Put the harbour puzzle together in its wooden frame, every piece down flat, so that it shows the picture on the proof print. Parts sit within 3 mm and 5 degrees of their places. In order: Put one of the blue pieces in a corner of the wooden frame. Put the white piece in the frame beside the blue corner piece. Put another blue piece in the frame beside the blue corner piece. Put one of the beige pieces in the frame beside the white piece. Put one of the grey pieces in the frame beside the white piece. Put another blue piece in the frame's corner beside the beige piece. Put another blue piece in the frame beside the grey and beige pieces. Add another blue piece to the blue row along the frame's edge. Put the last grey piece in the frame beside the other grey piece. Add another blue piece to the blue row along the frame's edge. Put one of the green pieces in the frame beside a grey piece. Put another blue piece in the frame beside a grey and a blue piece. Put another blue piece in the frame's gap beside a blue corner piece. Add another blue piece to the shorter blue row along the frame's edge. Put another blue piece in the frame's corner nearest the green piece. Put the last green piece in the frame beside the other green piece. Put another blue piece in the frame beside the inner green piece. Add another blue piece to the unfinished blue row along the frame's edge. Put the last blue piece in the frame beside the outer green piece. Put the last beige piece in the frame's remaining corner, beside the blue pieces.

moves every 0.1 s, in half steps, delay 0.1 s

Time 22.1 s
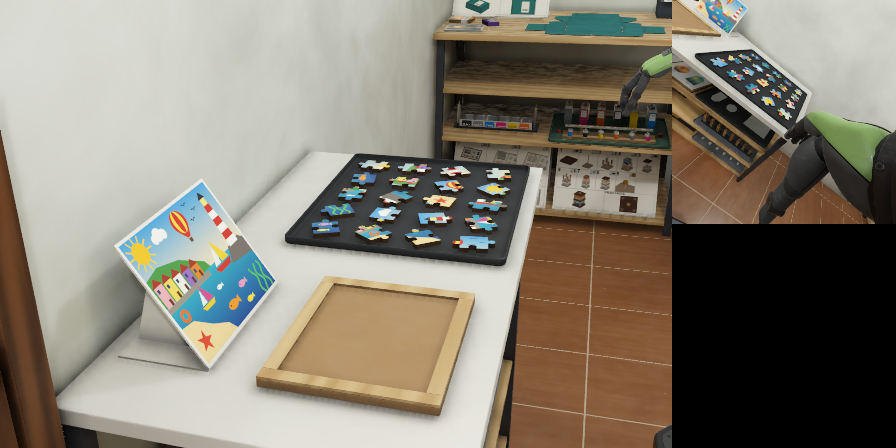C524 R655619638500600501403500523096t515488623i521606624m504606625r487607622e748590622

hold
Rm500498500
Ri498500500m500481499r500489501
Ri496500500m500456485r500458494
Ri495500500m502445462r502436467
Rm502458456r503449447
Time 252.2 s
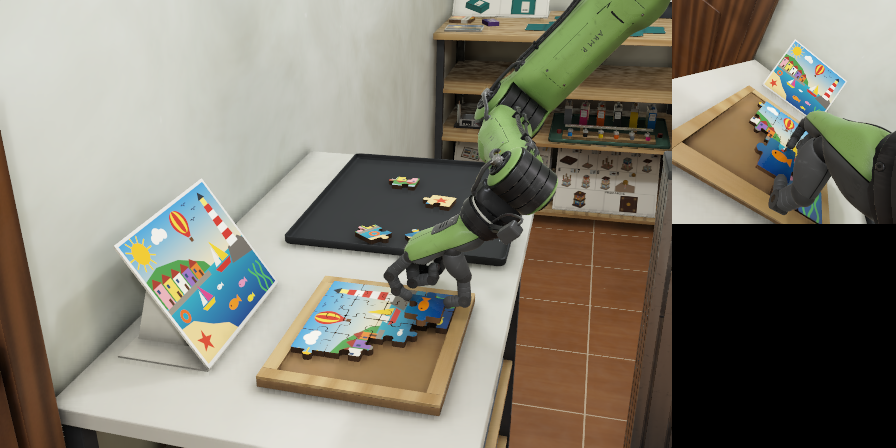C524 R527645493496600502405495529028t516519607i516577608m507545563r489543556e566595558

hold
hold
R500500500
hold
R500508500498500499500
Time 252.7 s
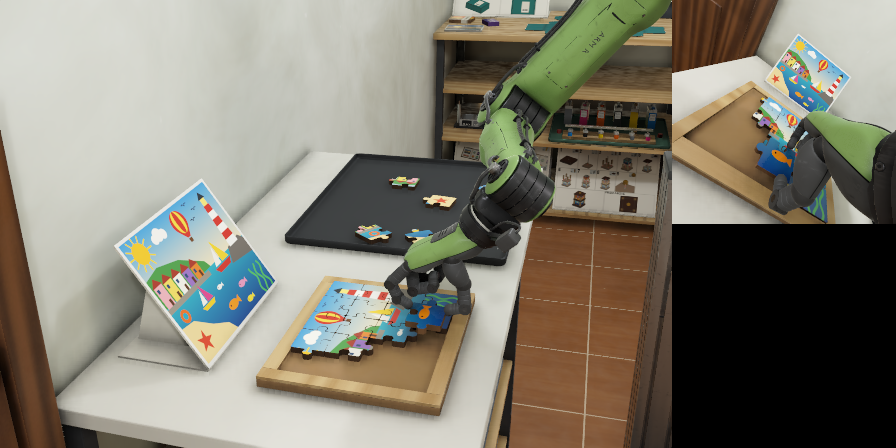C524 R527646493496600502405496529028t516519607i516577608m507545563r489543556e566595559

R501522498494500500500
R503526499492500499500
R502520501
R500514500498500499500
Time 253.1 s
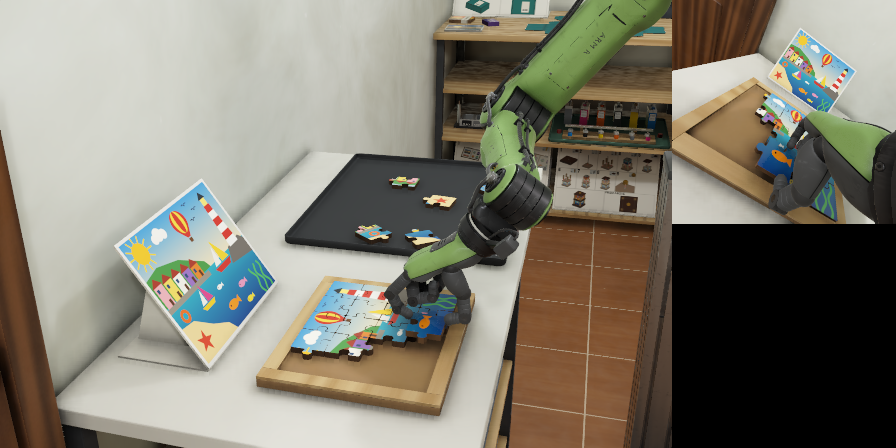C524 R527651493497600497404498530028t516519607i516577608m507545563r489543556e567596560

R500510500
R500506500
R500506500500500500500
R501506498
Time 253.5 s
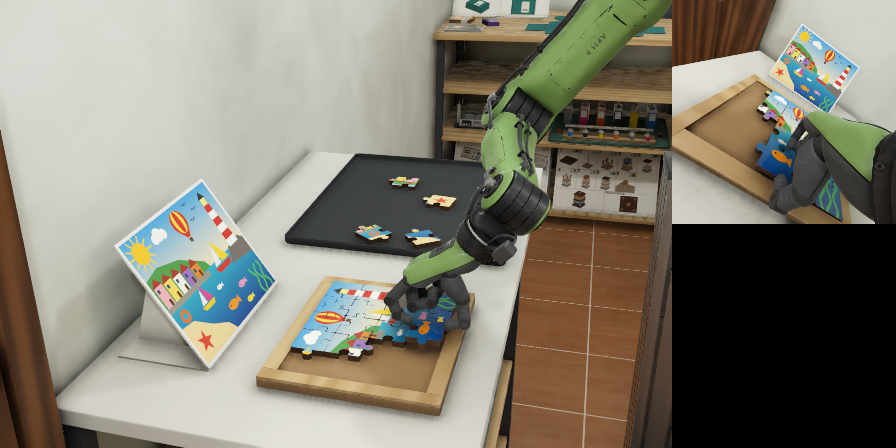C524 R527653493498600497404499530028t516519607i516577608m507545563r489543556e568596560

R501504498500500500500
R500504500500500500500
R500504500
R502504501
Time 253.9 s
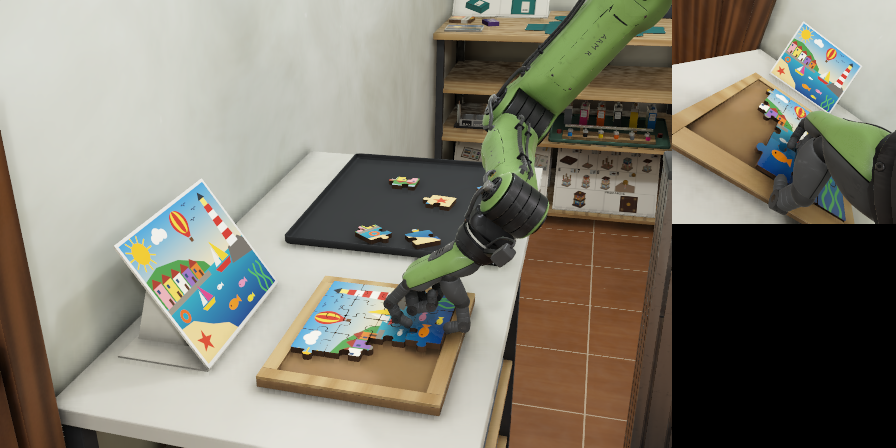C524 R527654493498600497404500529028t516519607i516577608m507545563r489543556e569597559

R502502501500500500500
R502502501
hold
hold
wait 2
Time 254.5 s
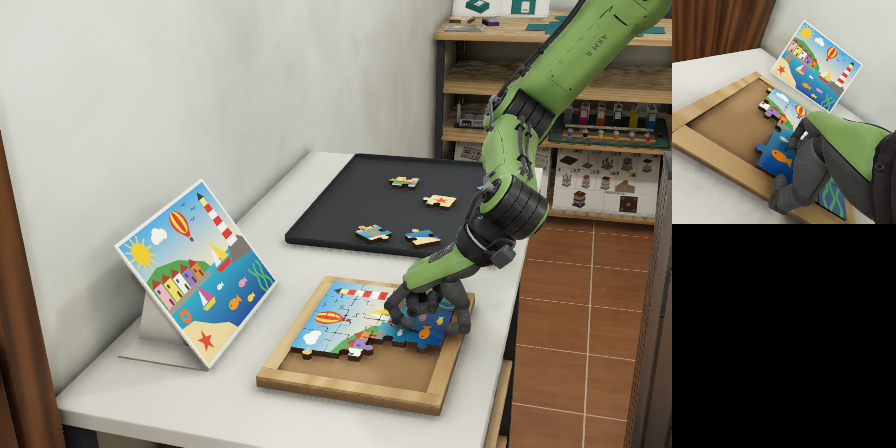C524 R527655493499600497404500529028t516519607i516577608m507545563r489543556e569597560

hold
R501500498500500500500
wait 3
Rt500504499i501495499
Rt501500500i500499500
Rt500498500i500502500
Rt499498501i499503501
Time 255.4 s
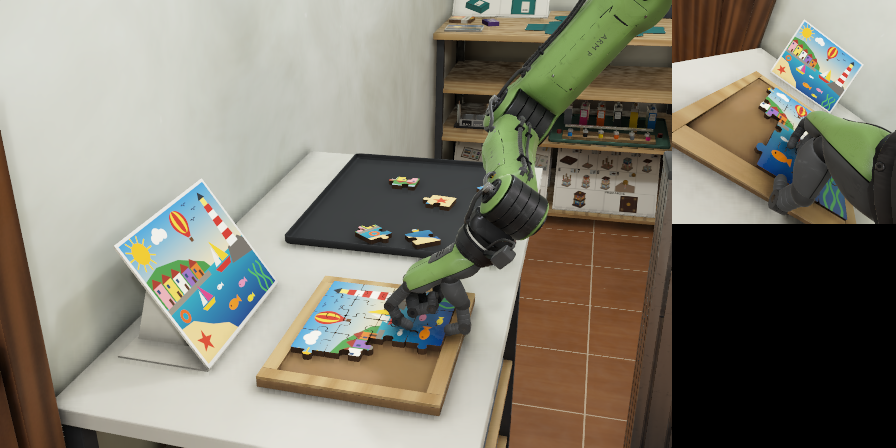C524 R527655493499600497404500529028t516518607i516577608m507545563r489543556e569597559

Rt499498501m500500501
Ri500501500
Rt500499500
hold
Rm500499503r500499504
hold
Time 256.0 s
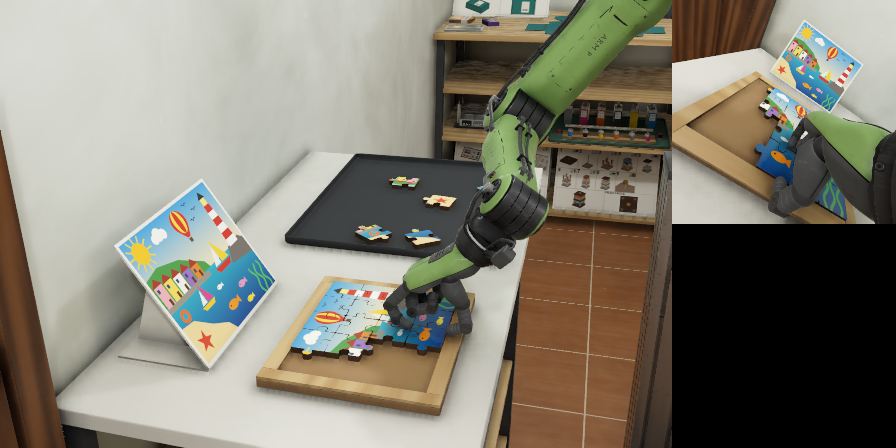C524 R527655493499600497404500529031t516516608i516579608m507545565r489543556e569597559

hold
R500488500m500500504r501499503
R501478503501500503500m500499505r501499504
R504474521500496506500m500500505r501499505
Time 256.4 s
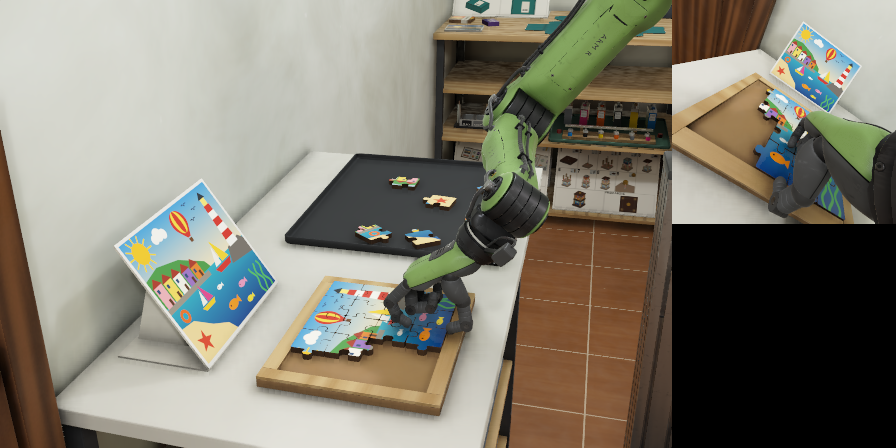C524 R527652493498600497404499529031t516516608i516579608m507544570r490541561e568596560

R508478544498490510500m500500504
R515488569496488509500r500500503
R522496583497488507500
R526500590498486504500
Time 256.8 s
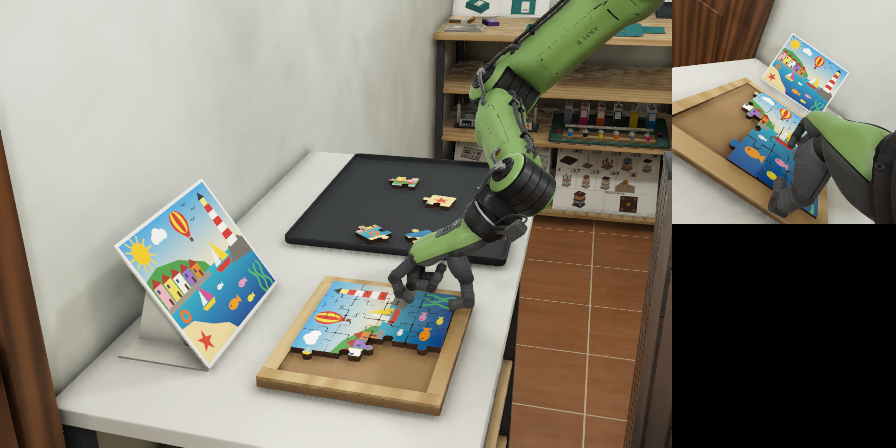C524 R530649507491599495403492522031t516516608i516579608m507544574r490541566e563584576

R526500590502484501500
R526502584505486498500
R526504575507488494500m500500501
R523506561505492493500
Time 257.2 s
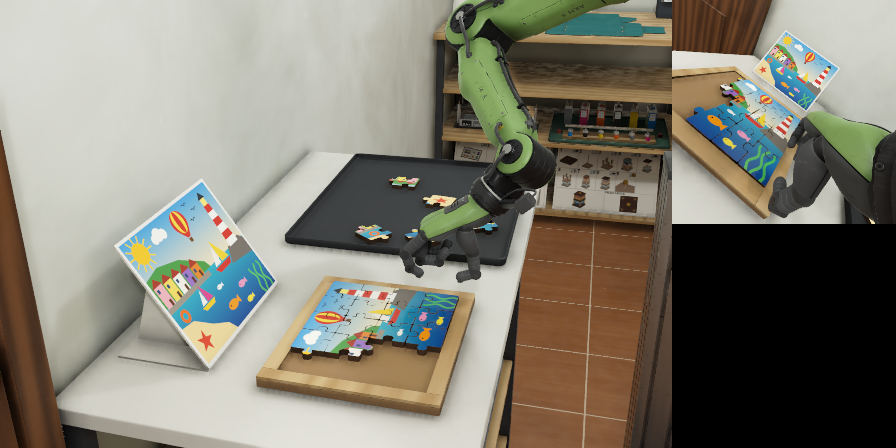C524 R535649525493600496401493511031t516516608i516579608m507544574r490541566e554562586

R519508544505494493500
R512506524
hold
R503502503
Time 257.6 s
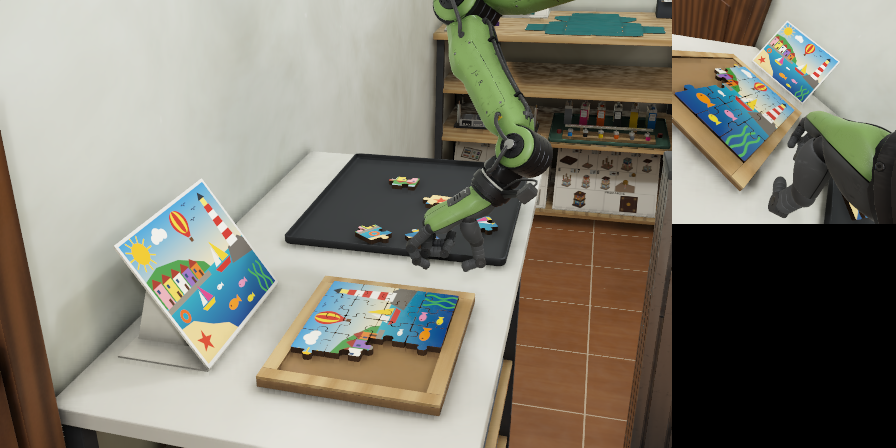C524 R537650531496600498400496508031t516516608i516579608m507544575r490541566e551556586

hold
R502500501500500500500
R500500500 B500500495
B500500486
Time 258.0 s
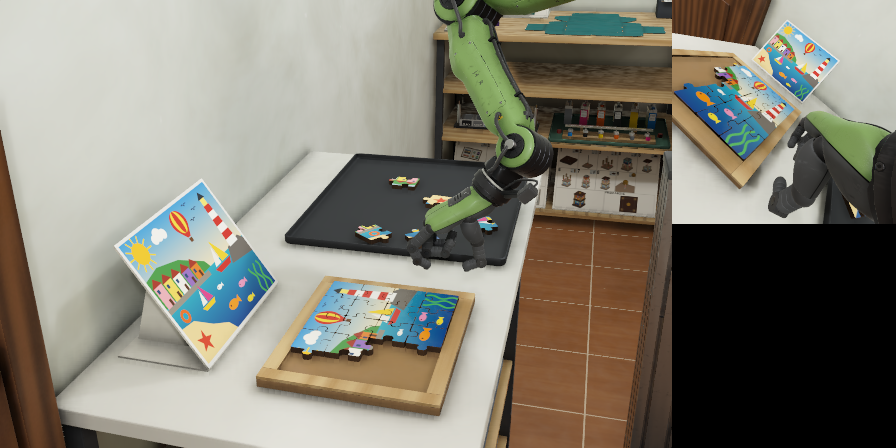C524 R538650532496600498400496508031t516516608i516579608m507544575r490541566e551556586

B500500475
R501500503 B500500465
B500500455
B500500447
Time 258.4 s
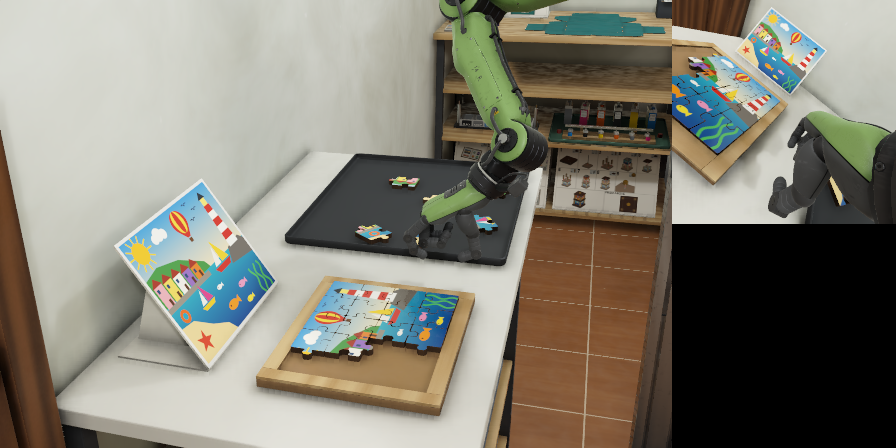C524 R537650543496600499401497517031t516516608i516579608m507544575r490541566e554556594

B500500440
B500500434
R499500502 B500500429
B500500425
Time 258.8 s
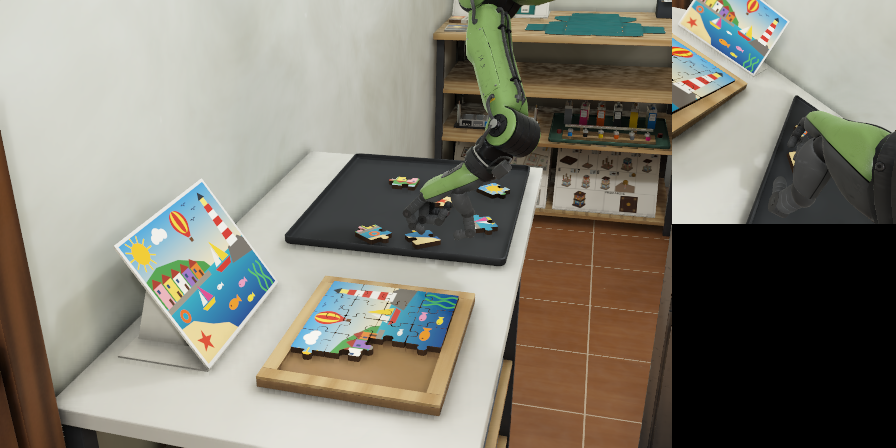C524 R540650570496600499407497538031t516516608i516579608m507544575r490541566e569555618

B500500423
B500500421
B500500421
B500500422
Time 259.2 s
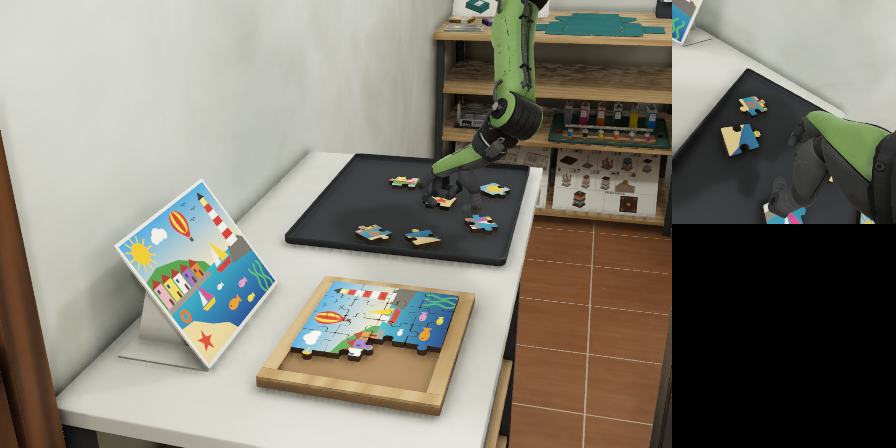C524 R549650599496600500419497559031t516516608i516579608m507544575r490541566e589555638

B500500426
B500500430
B500500435
R501498498 B500500442
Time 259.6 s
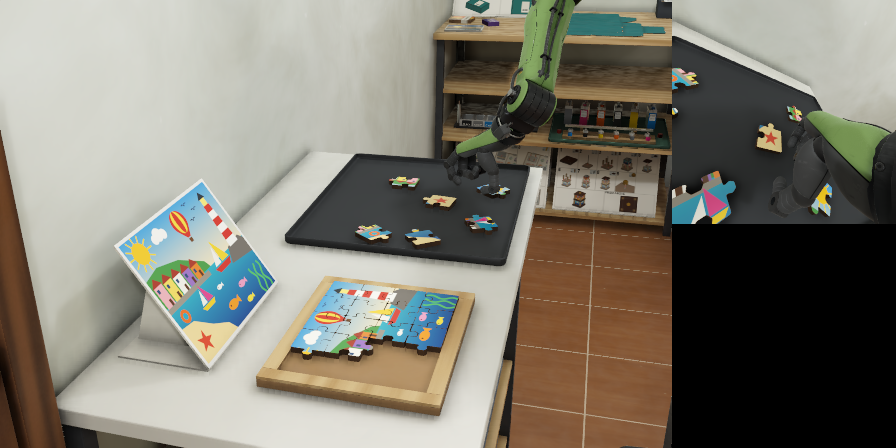C524 R564650622496600501434497575031t516516608i516579608m507544575r490541566e611555652

B500500450
B500500458
B500500468
R499500497 B500500478
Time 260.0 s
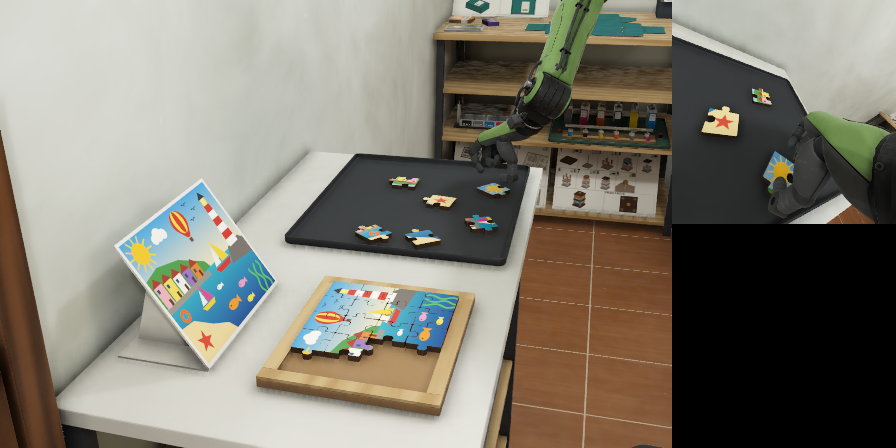C524 R574650633496600502443496582031t516516608i516579608m507544575r490541566e623555657

B500500488
R499500497
hold
hold
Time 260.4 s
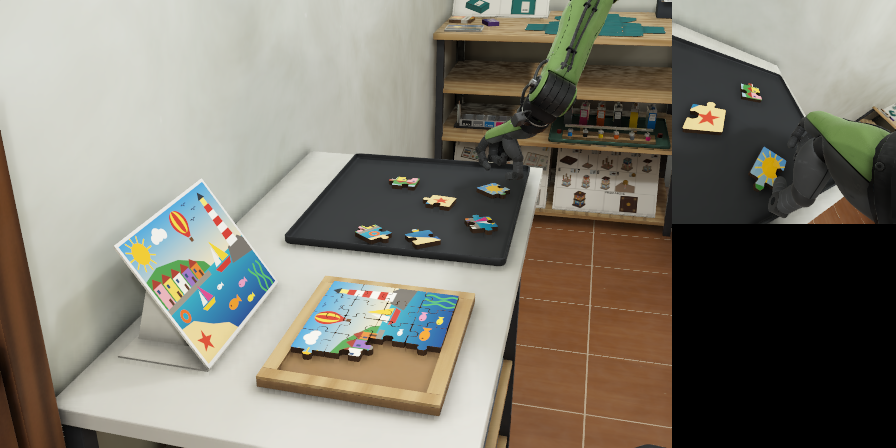C524 R577650636496600502446496584031t516516608i516579608m507544575r490541566e628556658

R500500500
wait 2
R501516503499500497500t499497501i499501502
R500532504498500495500
R501532503
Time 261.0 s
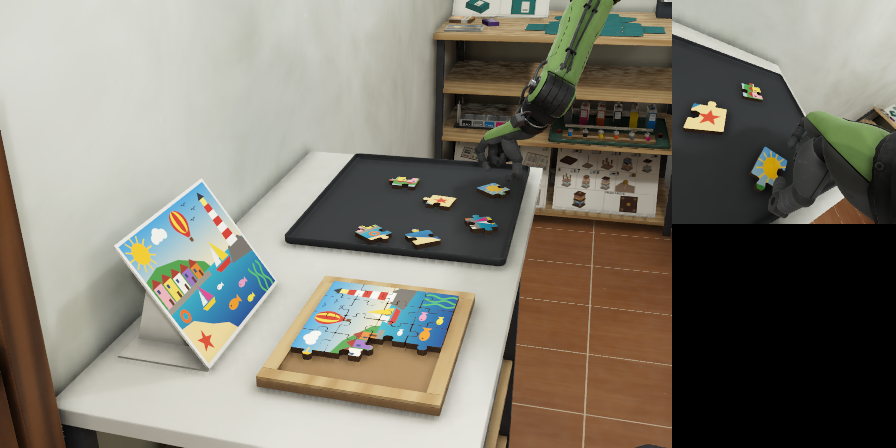C524 R577652636498600501446498584032t515515608i515580609m507544575r490541566e632560657

R500524500499500497500
R500516500499500497500
R500510500
R500504500
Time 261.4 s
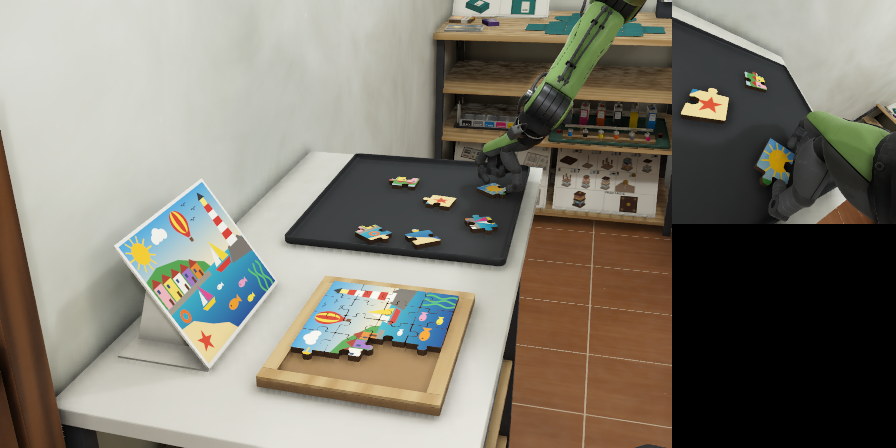C524 R577657636500600500446500584034t515513609i515580610m507544575r490541566e635565654

hold
hold
hold
Rt501505498i501496498
Rt501506497i501495497
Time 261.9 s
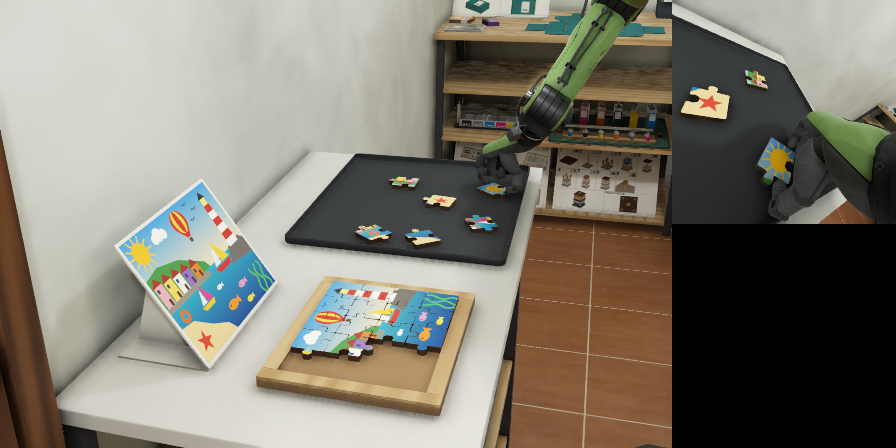C524 R577658636500600500446500584033t515514608i515579610m507544575r490541566e636565654

Rt501505498
Rt501504499i500497499
Rt500502500
Rt501505499i501495499m500500498r500500498
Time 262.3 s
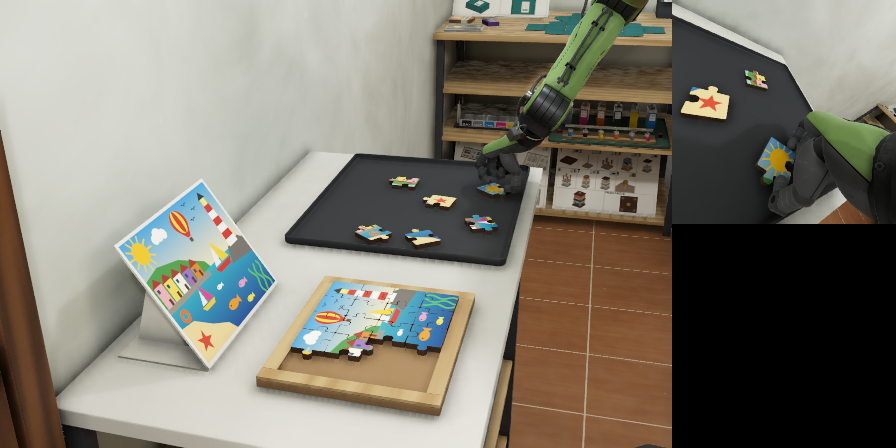C524 R577658636500600500446500584028t516518607i516576608m507544575r490541566e636565654

Rt500508498i501492497m500500497r500500497
Ri501491497m500500497
Rt500509498m500500497r500500497
Rm500500497r500500497
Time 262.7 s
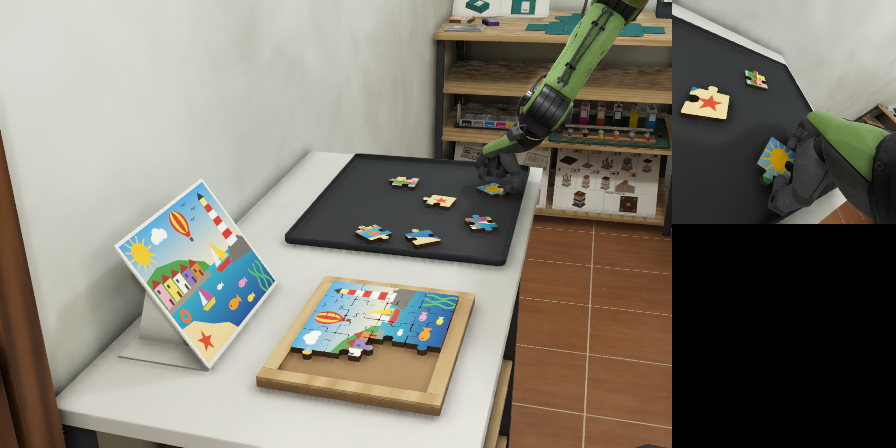C524 R577658636500600500446500584027t516518607i516576608m507544571r490541563e636565654

Rm500500497
Rm500500497r500500497
hold
Rm500500497r500501497
R501494498
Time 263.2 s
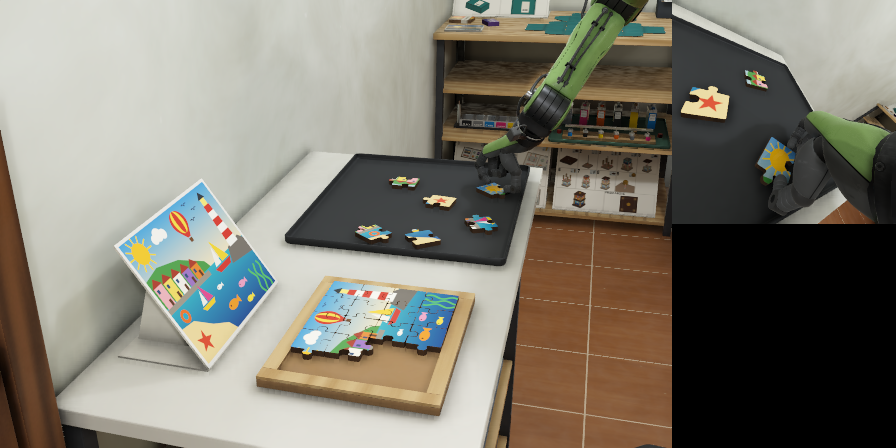C524 R577658636500600500446500584027t516518607i516576608m507544567r490541559e636565654

R503486499502500501500m500500497r500501498
R502478501501500503500
R496470498503500503500m500501498r499501499
R476464497507498505500
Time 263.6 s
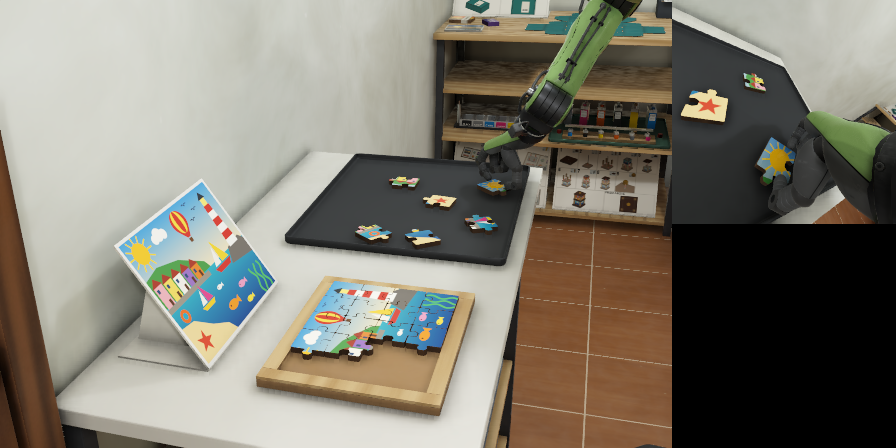C524 R577654636498600501446498584027t516518607i516576608m507544564r490542557e632560657

R453464494510496508500
R448472496510496506500
R453480498509498506500
R473490502
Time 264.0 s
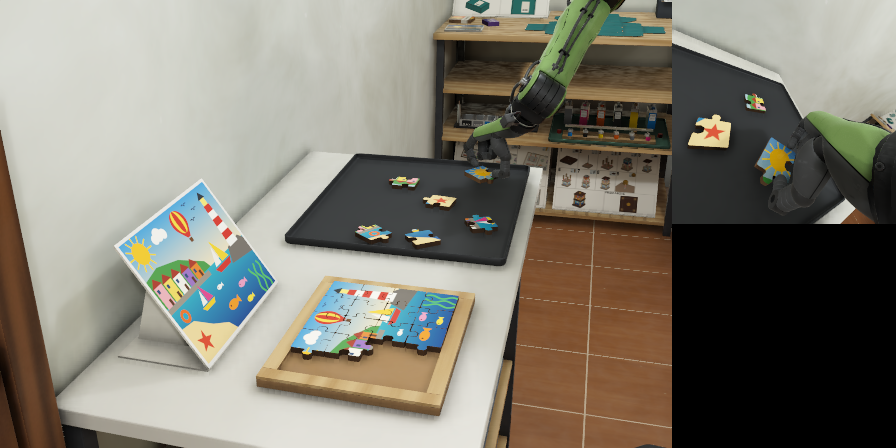C524 R568647636494600508444490582028t516518607i516576608m507545563r489543556e627561656

R491496501
hold
hold
hold
B500500505
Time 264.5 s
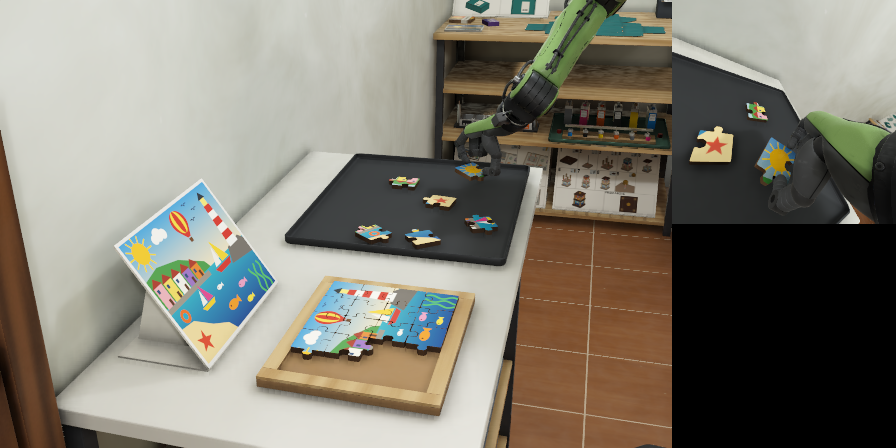C524 R565647636493599509444489582028t516518607i516576608m507545563r489543556e627562656

B500500514
B500500526
B500500536
R497500497 B500500545
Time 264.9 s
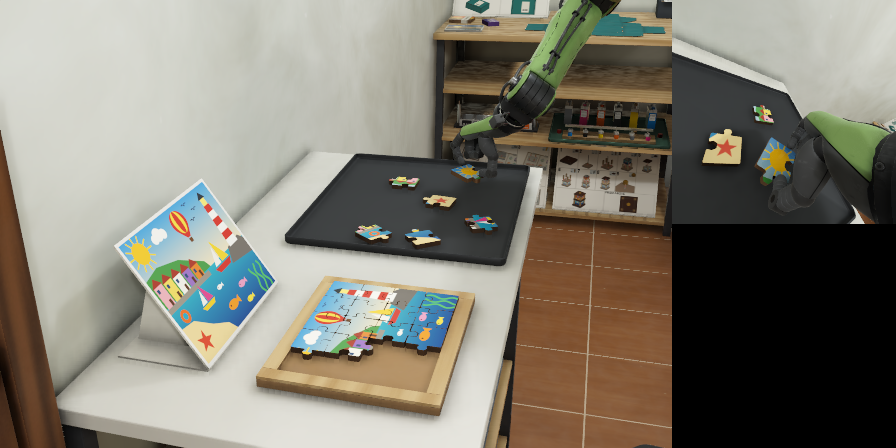C524 R561647630492599508440489579028t516518607i516576608m507545563r489543556e619562653

B500500554
B500500561
B500500567
B500500572
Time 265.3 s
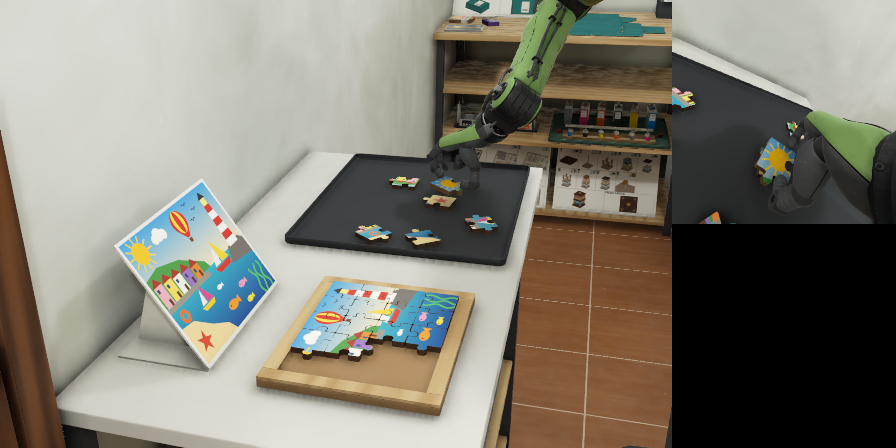C524 R547647612491599507427489568028t516518607i516576608m507545563r489543556e600562643

B500500576
R501498498500498500500 B500500578
B500500579
B500500578
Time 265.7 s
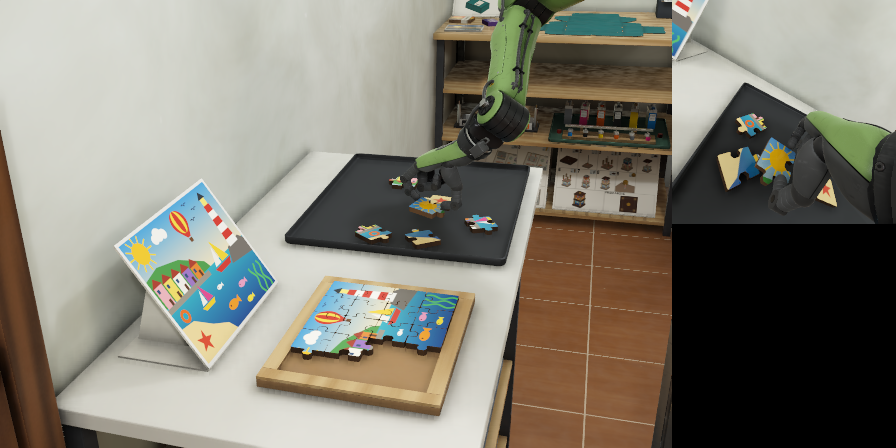C524 R536647587490599505415489551028t516518607i516576608m507545563r489543556e583562631

B500500576
Rt499508497i502491497 B500500573
R500500500 B500500568
B500500561
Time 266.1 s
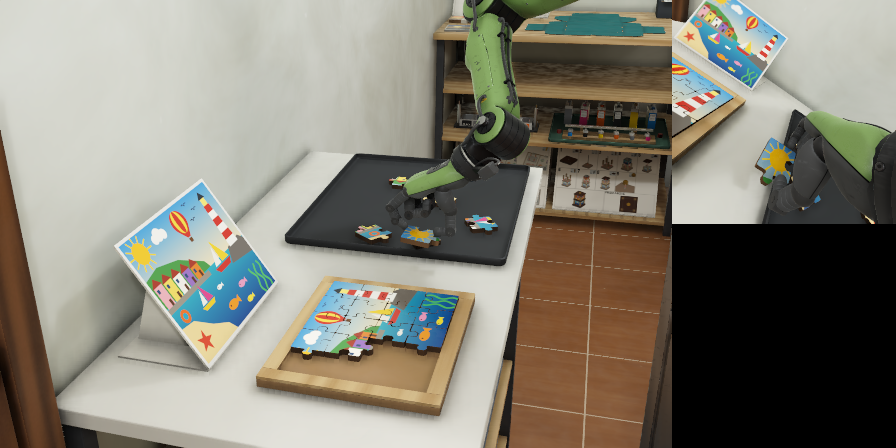C524 R530646556489599502405489530028t516518607i516576608m507545563r489543556e565562610

B500500554
B500500546
B500500537
B500500527
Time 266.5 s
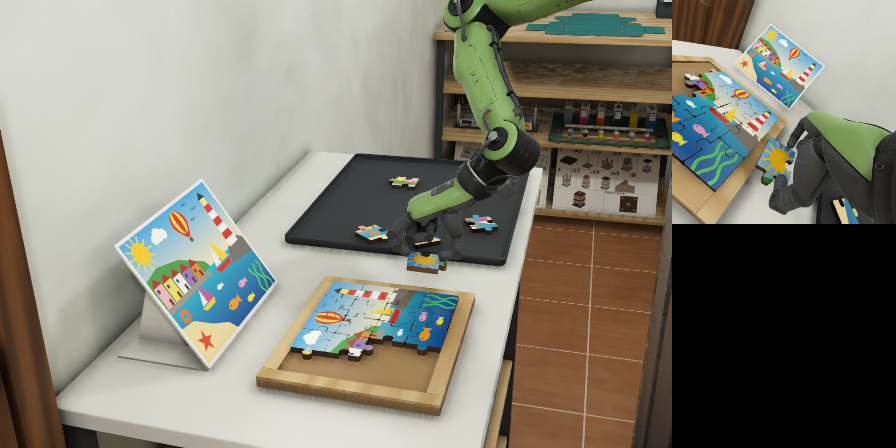C524 R530647531489599500401489512027t516519607i517577608m507545563r489543556e554562590

R501500503 B500500517
R500500504500502500500 B500500507
hold
hold
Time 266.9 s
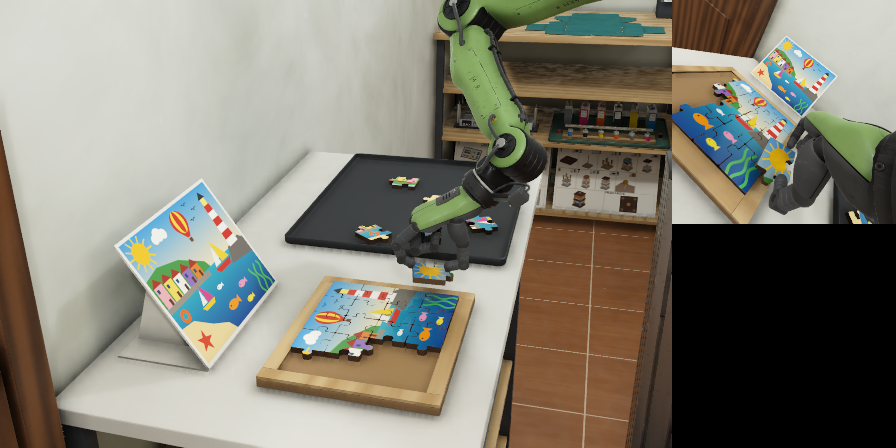C524 R530647526489599500401489508027t516519607i517577608m507545563r489543556e553562586

hold
hold
R481498484500502504500
R460498464500502506500
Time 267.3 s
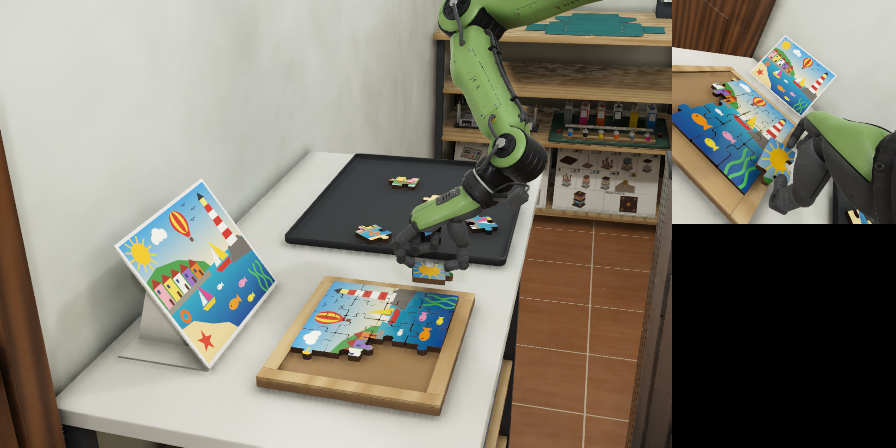C524 R530647526488599500401488508027t516519607i517577608m507545563r489543556e553562586

R443498449499504508500
R430496439499508508500
R422496432499510508500
R419494428500510504500
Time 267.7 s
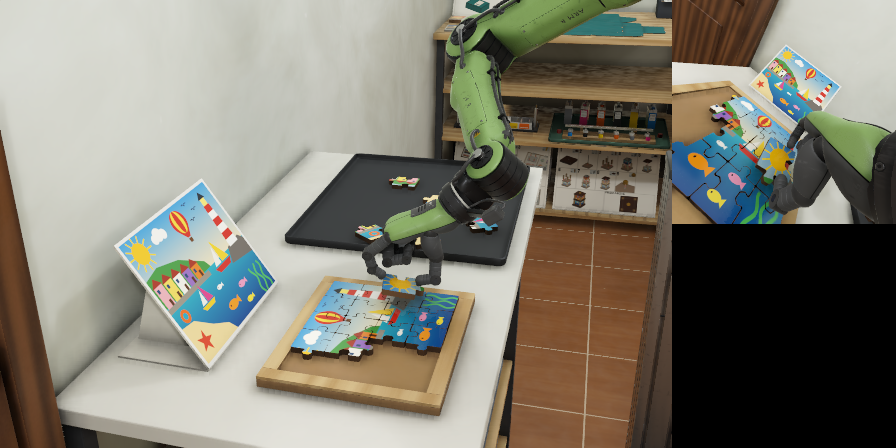C524 R514647512482598500403482514027t516519607i517577608m507545563r489543556e557577578

R418496426499510502500
R416496425499512497500
R417498423500512494500
R423498423500512489500
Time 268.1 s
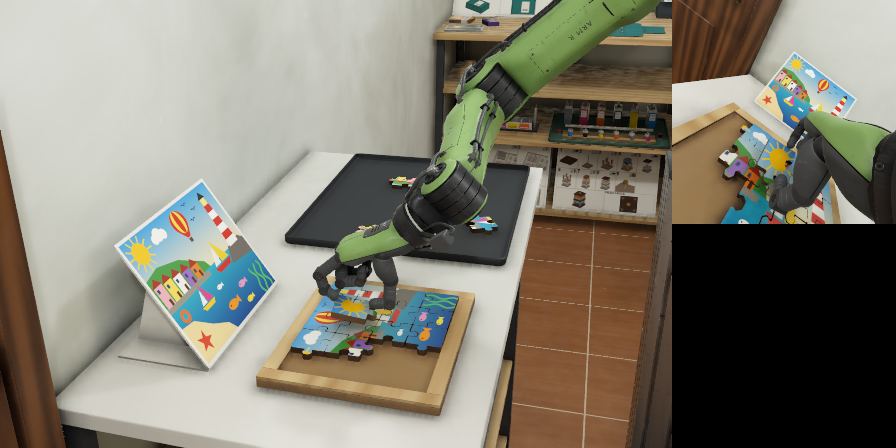C524 R496647495485599502404485522027t516519607i517577608m507545563r489543556e558589556

R435498432499510487500
R447496444499508487500
R463496459498506488500
R477496471499504491500
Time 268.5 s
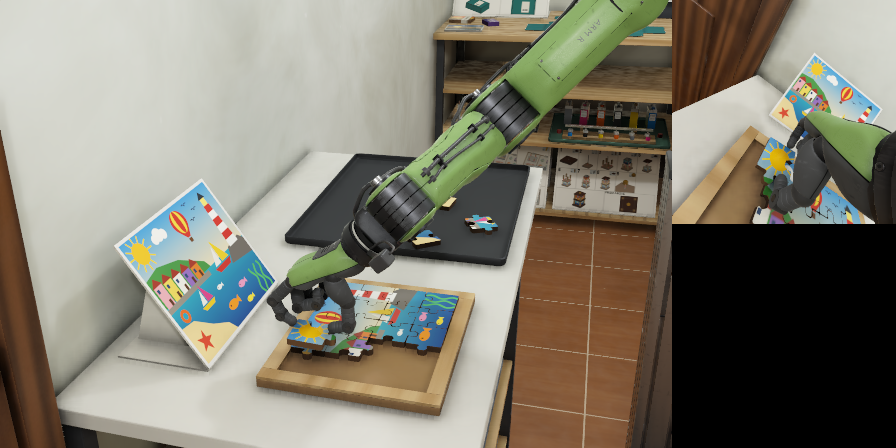C524 R486647483495600503404494528027t516519607i517577608m507545563r489543556e557590537

R490498487
R497498497
hold
hold
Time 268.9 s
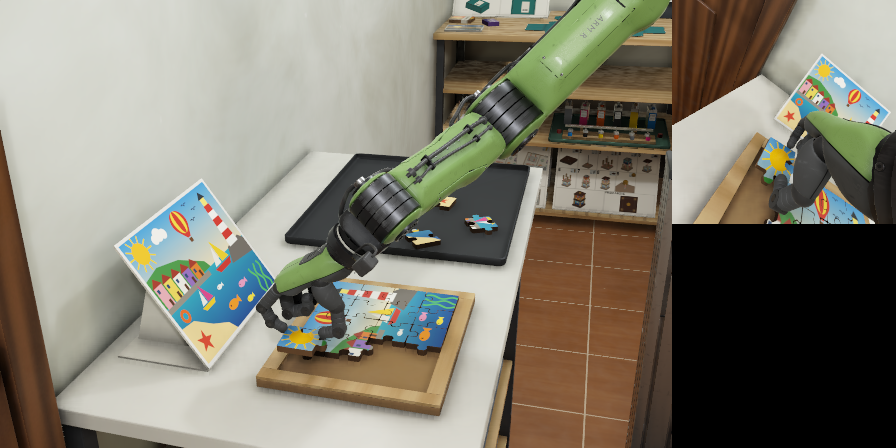C524 R484647480498600502404497529027t516519607i517577608m507545563r489543556e556588529

hold
hold
R497500501
hold
hold
